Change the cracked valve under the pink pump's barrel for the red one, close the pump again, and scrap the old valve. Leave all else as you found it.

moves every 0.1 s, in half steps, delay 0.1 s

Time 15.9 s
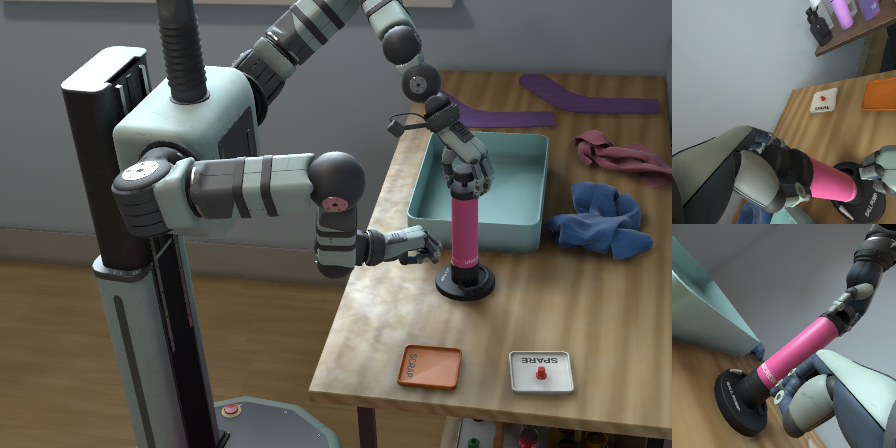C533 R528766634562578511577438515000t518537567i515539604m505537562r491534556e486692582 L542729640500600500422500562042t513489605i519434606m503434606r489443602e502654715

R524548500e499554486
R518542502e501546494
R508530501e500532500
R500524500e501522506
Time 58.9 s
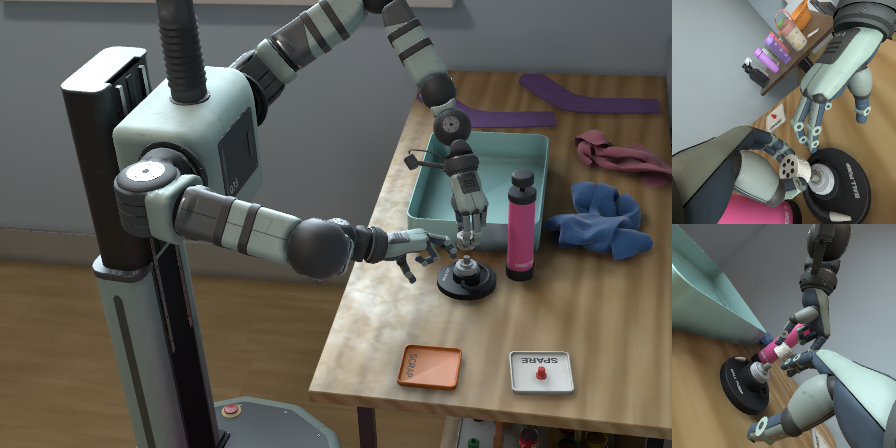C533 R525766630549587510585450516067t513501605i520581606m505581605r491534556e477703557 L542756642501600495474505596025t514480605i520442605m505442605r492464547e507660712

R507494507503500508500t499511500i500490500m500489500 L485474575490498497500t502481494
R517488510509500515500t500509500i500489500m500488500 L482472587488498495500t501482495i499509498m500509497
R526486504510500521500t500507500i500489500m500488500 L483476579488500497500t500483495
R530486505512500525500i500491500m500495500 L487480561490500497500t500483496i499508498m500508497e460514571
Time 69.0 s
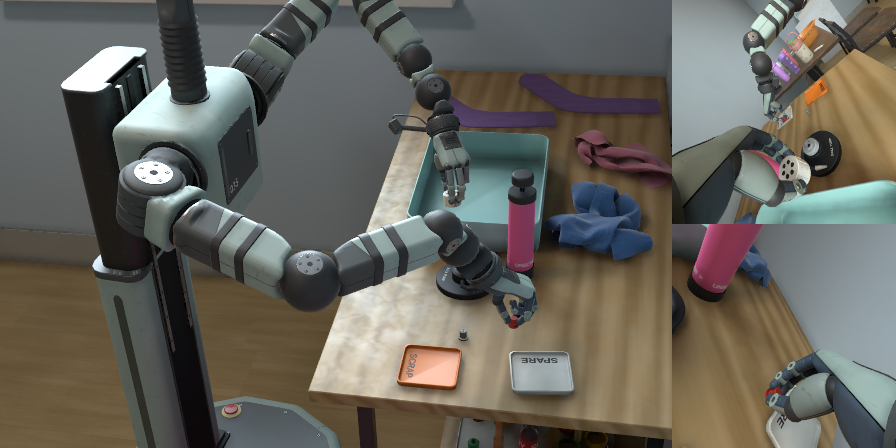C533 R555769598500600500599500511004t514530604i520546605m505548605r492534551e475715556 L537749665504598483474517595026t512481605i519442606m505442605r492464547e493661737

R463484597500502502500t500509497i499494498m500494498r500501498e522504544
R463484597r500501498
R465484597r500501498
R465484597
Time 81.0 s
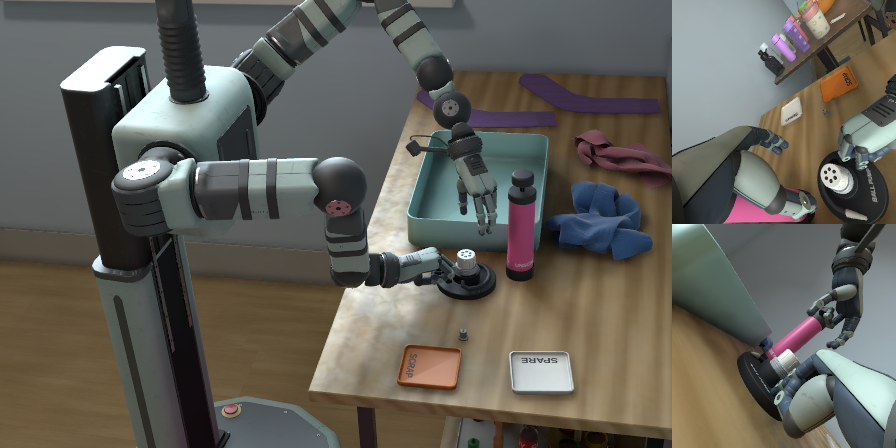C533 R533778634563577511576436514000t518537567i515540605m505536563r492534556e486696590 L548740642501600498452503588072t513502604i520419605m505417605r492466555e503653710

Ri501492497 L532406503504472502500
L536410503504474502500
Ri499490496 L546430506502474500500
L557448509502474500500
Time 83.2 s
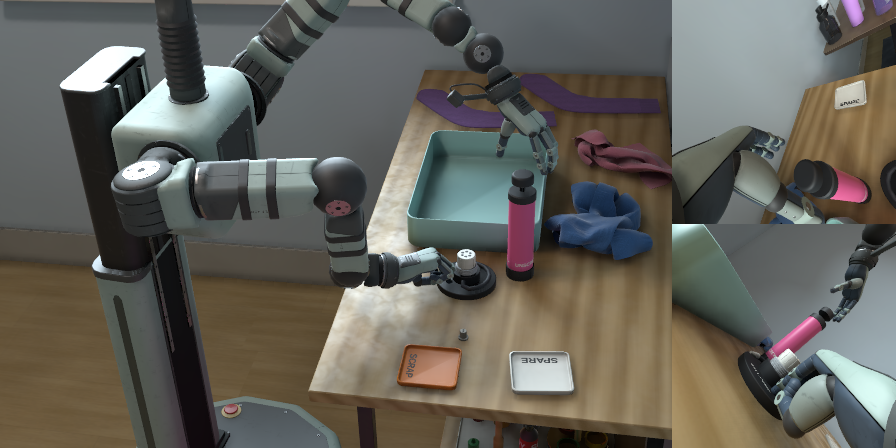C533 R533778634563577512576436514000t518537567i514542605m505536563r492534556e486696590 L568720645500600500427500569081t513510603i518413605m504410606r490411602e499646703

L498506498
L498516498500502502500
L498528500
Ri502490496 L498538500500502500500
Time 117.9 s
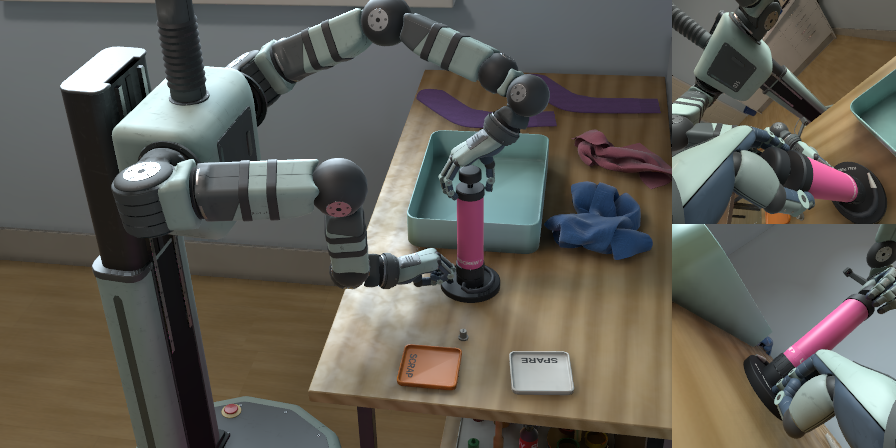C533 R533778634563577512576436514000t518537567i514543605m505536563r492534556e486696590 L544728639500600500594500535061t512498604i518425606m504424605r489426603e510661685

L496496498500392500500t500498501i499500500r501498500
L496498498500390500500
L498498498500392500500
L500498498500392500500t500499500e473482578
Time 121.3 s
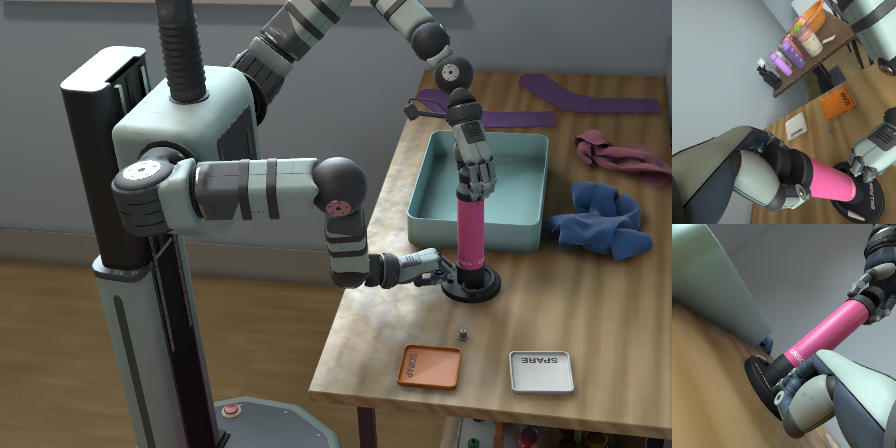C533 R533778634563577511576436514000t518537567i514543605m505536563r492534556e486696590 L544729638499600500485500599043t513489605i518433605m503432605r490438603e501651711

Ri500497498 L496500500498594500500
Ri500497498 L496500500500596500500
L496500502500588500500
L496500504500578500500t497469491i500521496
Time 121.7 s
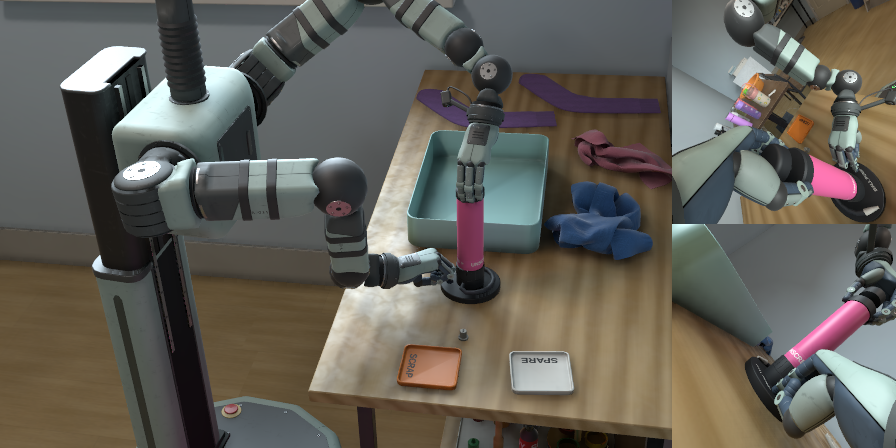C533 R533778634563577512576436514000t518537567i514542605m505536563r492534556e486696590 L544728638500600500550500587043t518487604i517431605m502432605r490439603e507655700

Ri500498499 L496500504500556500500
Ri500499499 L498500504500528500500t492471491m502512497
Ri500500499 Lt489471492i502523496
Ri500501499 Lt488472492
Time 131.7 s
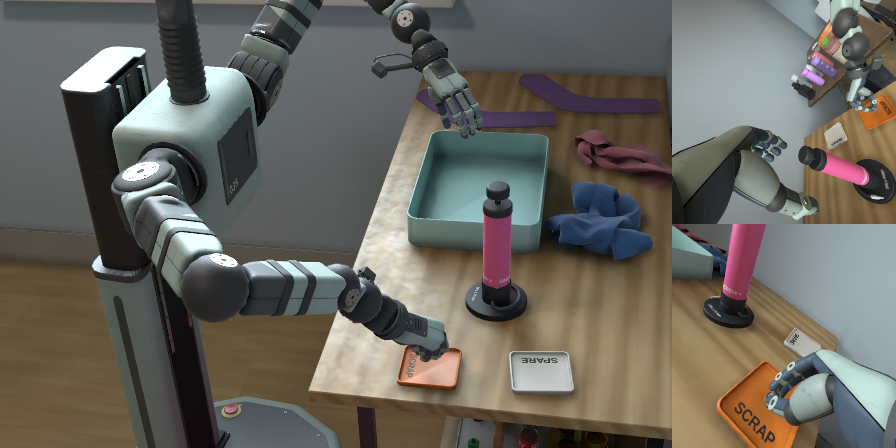C533 R518773579504594534599500489005t513528604i520544605m505546605r491535548e444693525 L538701644526595484466525591068t513501605i518420605m503420605r489420602e484649734

hold
R498504500
R498510500
R498516502
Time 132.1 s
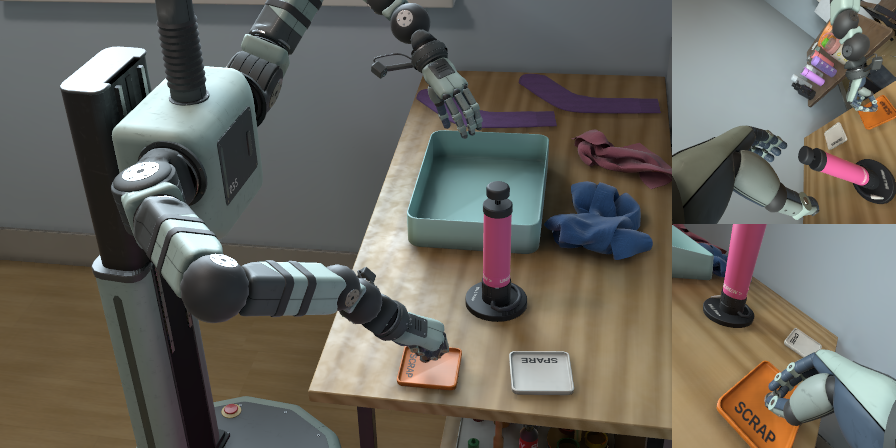C533 R518774579504594534599500489005t513528604i520544605m505546605r491535548e445694525 L538701644526595484466525591068t513501605i518420605m503420605r489420602e484649734

R498518502
R498516502
R498508500t499505499i499499500m500496499r500501499
Rt500502500i500499500m500499500r500501500
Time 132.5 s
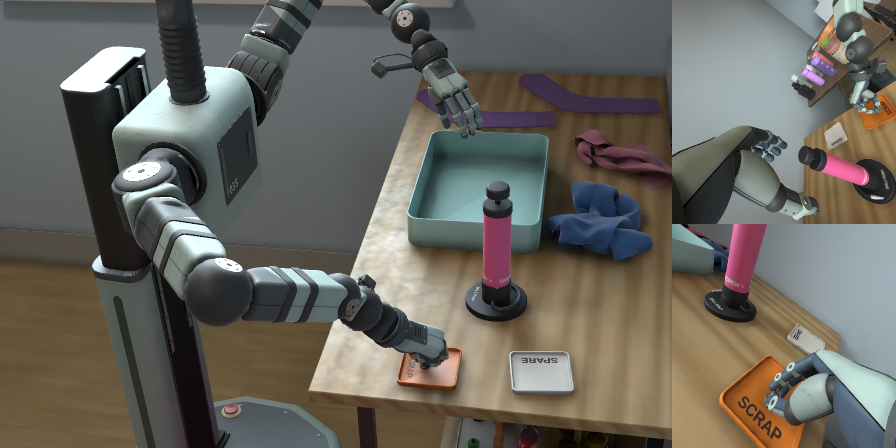C533 R518777579504594534599500489005t513528604i520544605m505546605r491535548e445695525 L538701644526595484466525591068t513501605i518420605m503420605r489420602e484649734

Rt500499500i500501500m500501500r500499500
R500500500500498500500r500499501
R500498500i500502500m500501500
Rt500499500m500501500
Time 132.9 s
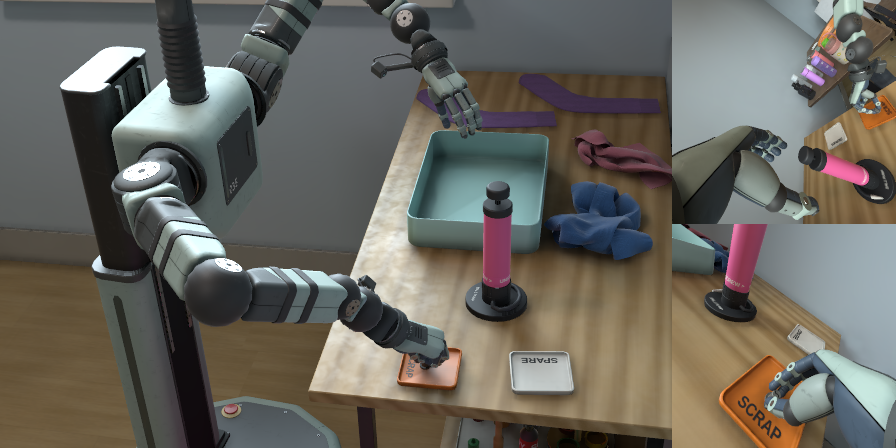C533 R518777579503594534599500490008t513526604i520545605m505547605r491535548e445695525 L538701644526595484466525591068t513501605i518420605m503420605r489420602e484649734

R498492500m500501500
R496480498500500498500t500496500i500504500m500505500
R495466494496500496500t500492500i500511500m500510500r500499503
R490450481491500493500t500489500i500515500m500513500r500499505
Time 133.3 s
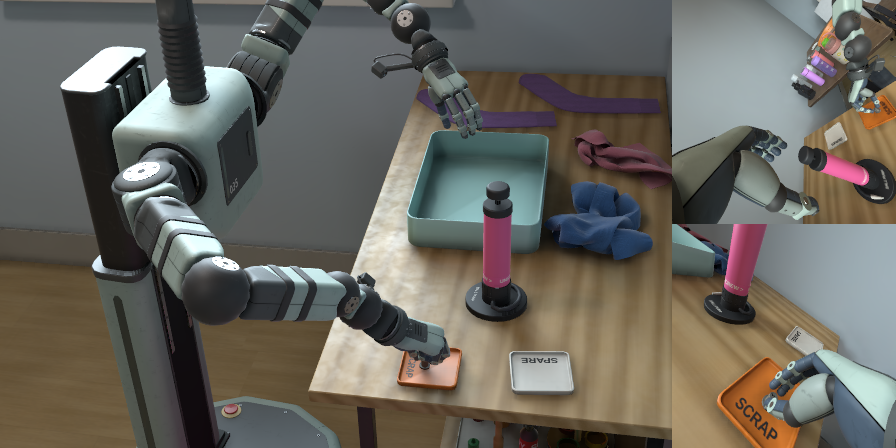C533 R518773578505594533599499490015t513523604i520549605m505552605r491535549e444693525 L538701644526595484466525591068t513501605i518420605m503420605r489420602e484649734

R483438464483502488500t500488500i500516500m500513500
R476432448477506484500m500509500r500500504e440480479
R473428437474506480500
R472426433470506479500t500499500
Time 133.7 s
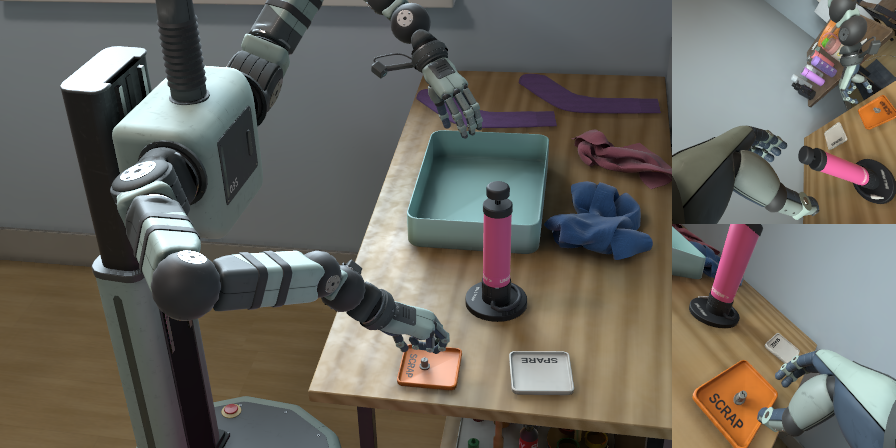C533 R514760567516597519598486488041t513512604i520565605m505565605r491534554e431688520 L538701644526595484466525591068t513501605i518420605m503420605r489420602e484648734

R473428435470506479500t500501500r500500501
R477438446473504482500
R480450456479504486500
R488468473487504491500
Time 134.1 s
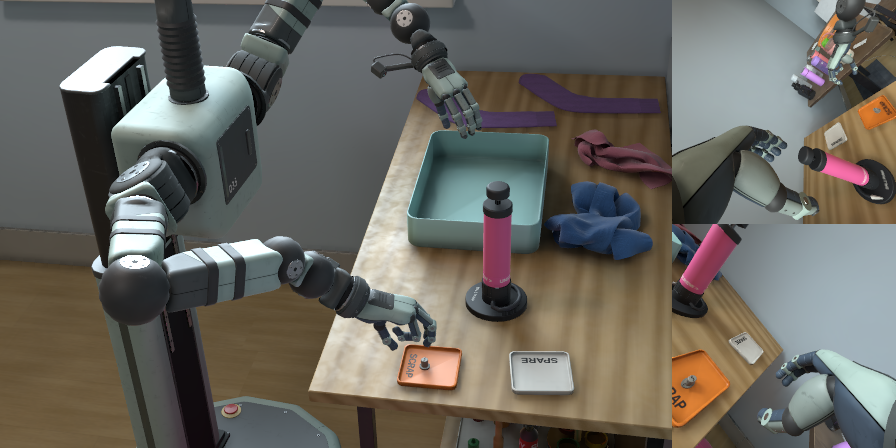C533 R509745554530595498595470489040t513512604i520565605m505565605r491534555e417687518 L538701644526595484466525591068t513501605i518420605m503420605r489420602e484649734

R493484487
R498494496
hold
hold
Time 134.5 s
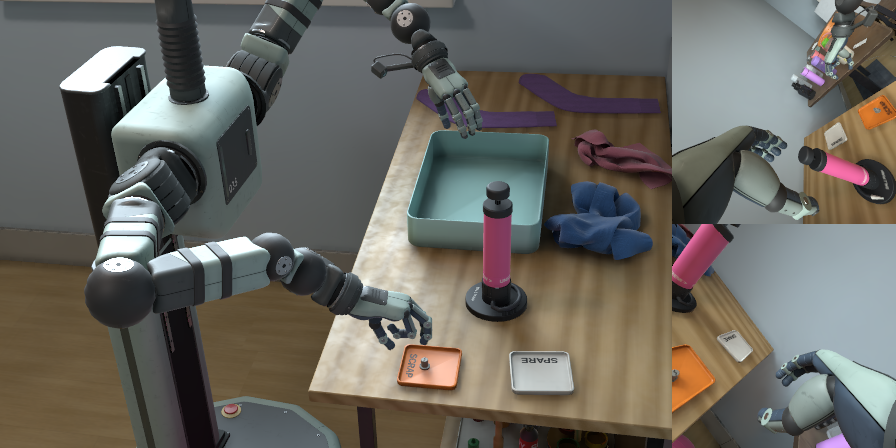C533 R509744553531595497594469489040t513512604i520565605m505565605r491534555e415688518 L538701644526595484466525591068t513501605i518420605m503420605r489420602e484649734

hold
hold
hold
hold
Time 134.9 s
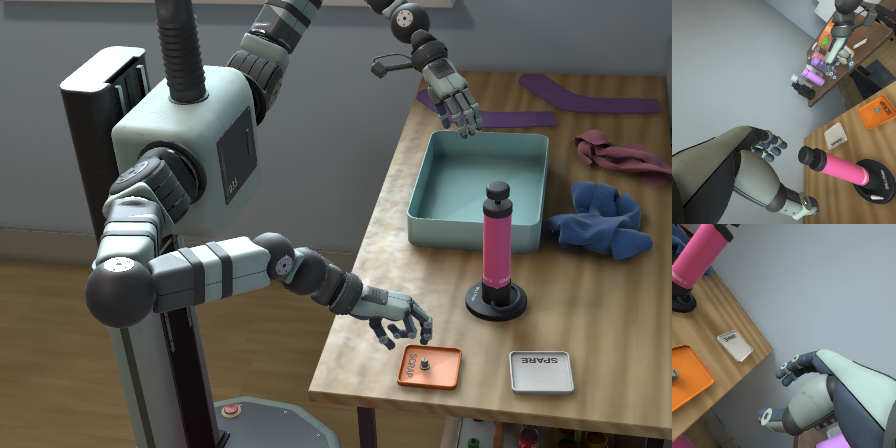C533 R509744553531595497594469489040t513512604i520565605m505565605r491534555e415688518 L538701644526595484466525591068t513501605i518420605m503420605r489420602e484649734

hold
hold
hold
hold
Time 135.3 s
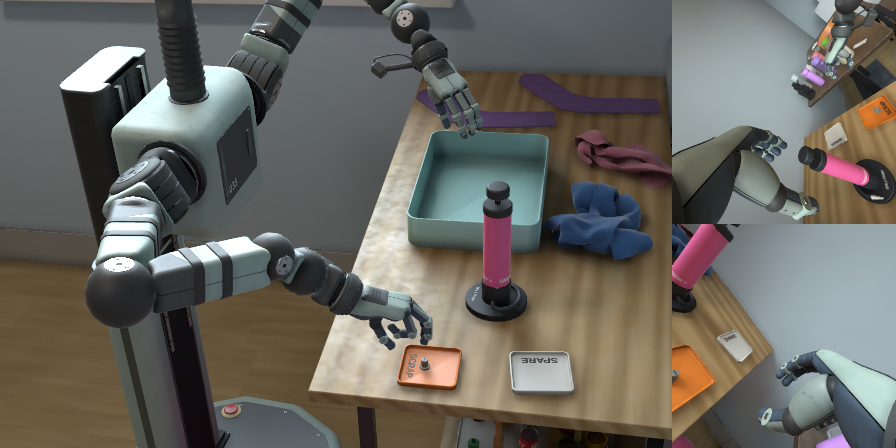C533 R509744553531595497594469488040t513512604i520565605m505565605r491534555e415688518 L538701644526595484466525591068t513501605i518420605m503420605r489420602e484649734

done
